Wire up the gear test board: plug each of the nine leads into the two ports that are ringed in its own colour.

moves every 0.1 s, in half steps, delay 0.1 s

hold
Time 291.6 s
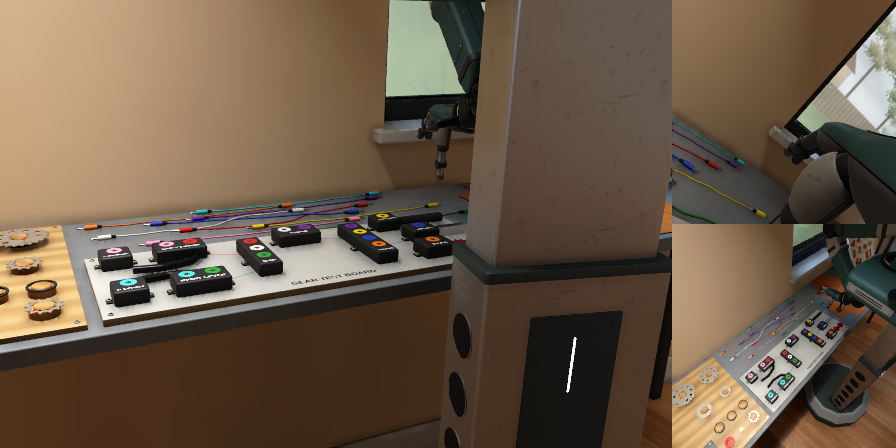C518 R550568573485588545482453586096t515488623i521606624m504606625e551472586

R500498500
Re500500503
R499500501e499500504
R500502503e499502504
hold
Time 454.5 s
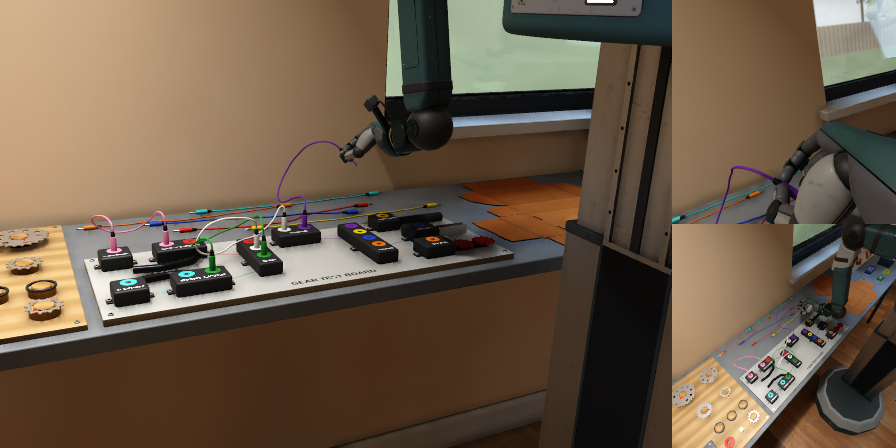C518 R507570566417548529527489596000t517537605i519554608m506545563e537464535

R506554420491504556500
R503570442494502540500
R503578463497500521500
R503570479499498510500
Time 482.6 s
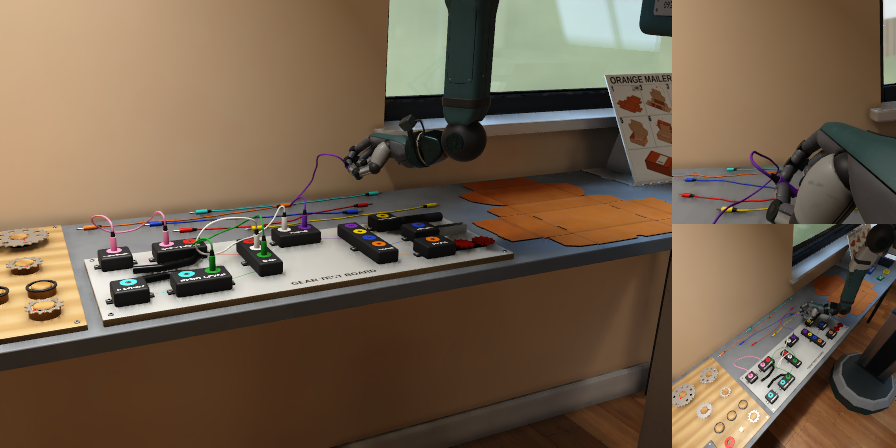C518 R508577561418557496480477595000t517538605i519555607m506544563e565468532

R494526492
hold
hold
hold
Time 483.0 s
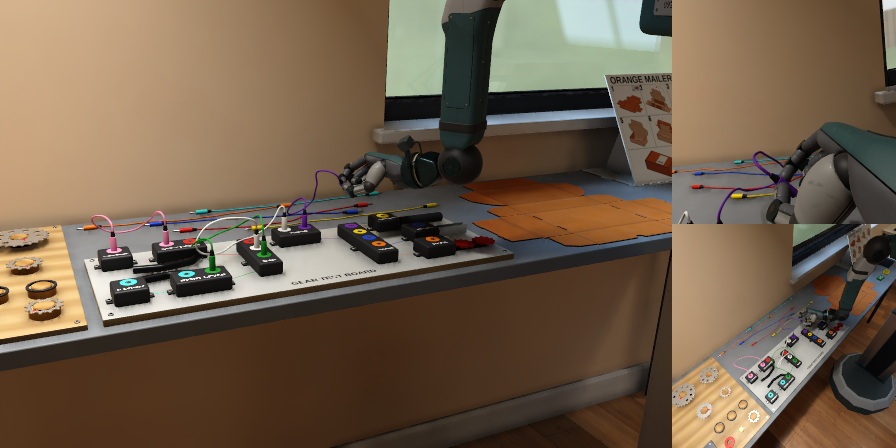C518 R506583558416554495480478595000t517538605i519555607m506544563e564476530

hold
hold
R501500501
hold
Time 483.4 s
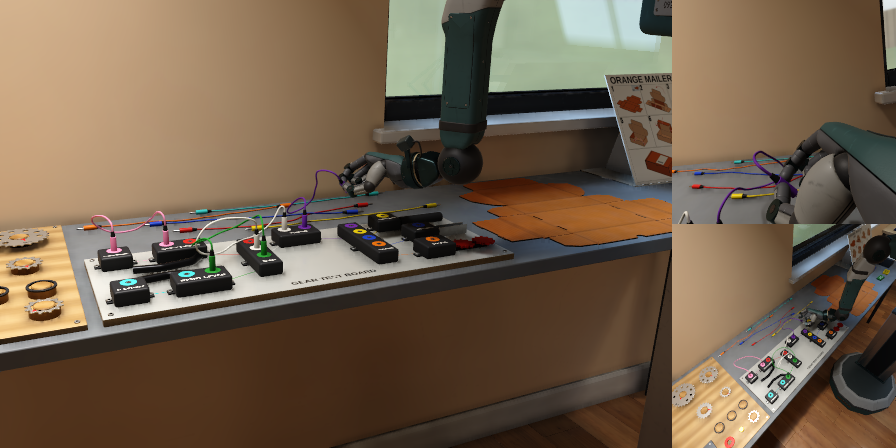C518 R506583558416554495480478595000t517538605i519555607m506544563e564476530

hold
hold
R502504491491502508500
R503510484480506514500
R506514478471508520500
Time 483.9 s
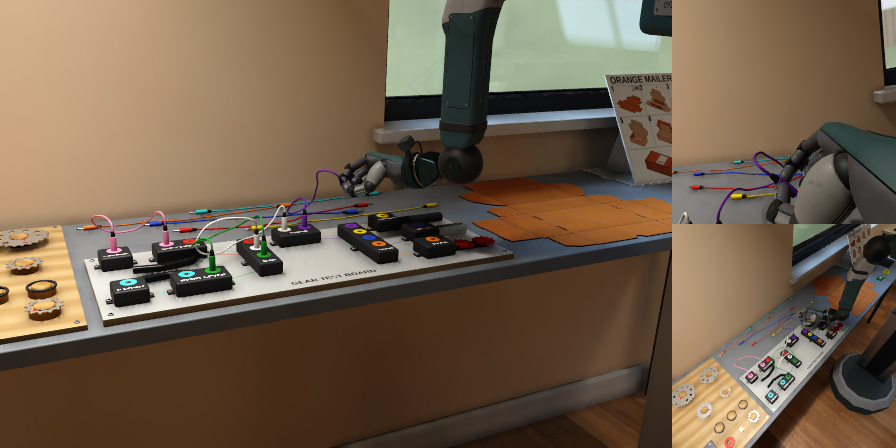C518 R506584557414551493482482597000t517538605i519555607m506544563e564477529

R504514477469508523500
R504516477469508520500
R504520480471506517500
R505524486481504513500
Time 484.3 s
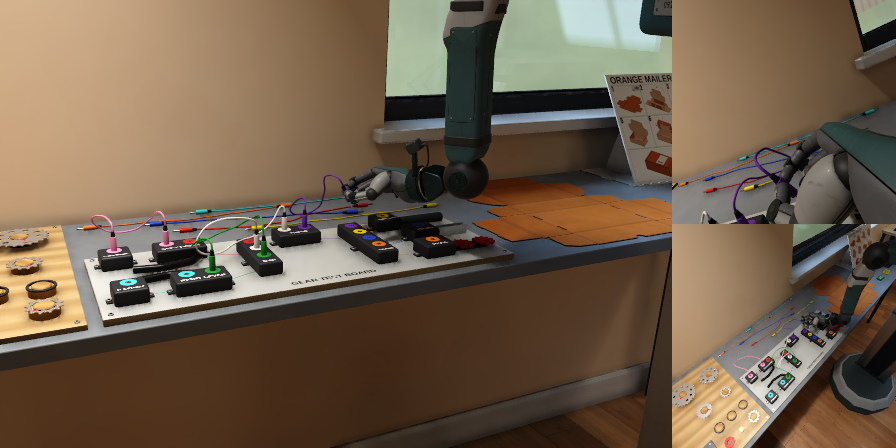C518 R507586552407536489489502599000t517538605i519555607m506544563e564483527

R502528491491502508500
R501520496
hold
hold
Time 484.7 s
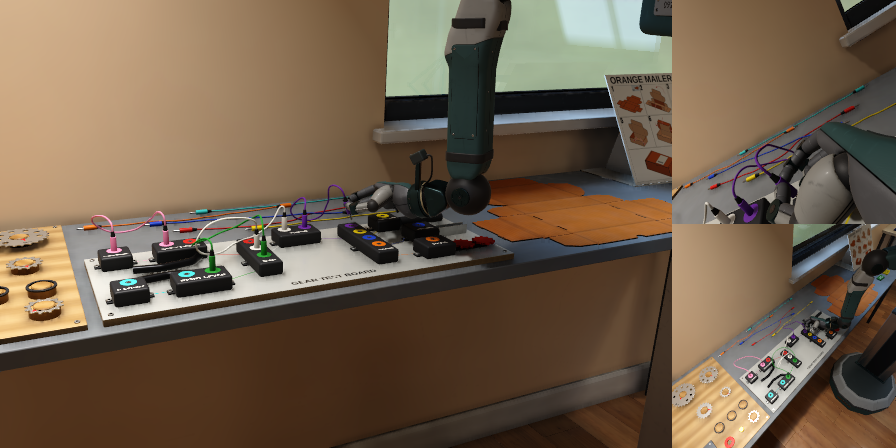C518 R507591551406531488490508599000t517538605i519555607m506544563e565487526

hold
hold
R499506501
R499512501
